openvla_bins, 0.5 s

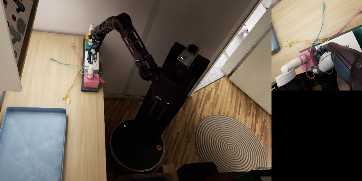R -283 -190 1535, 13 99 -11, -69 17 70, 36, tips 12 15 104, 20 64 105, 5 64 105, -9 34 55, -18 32 50. Base. Camera 1290, 24 -59 -77

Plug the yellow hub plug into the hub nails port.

103 138 110 154 96 126 115 128 128 128 128 128 128 128 128 128 128 128 128 128 128 128 128 129 129
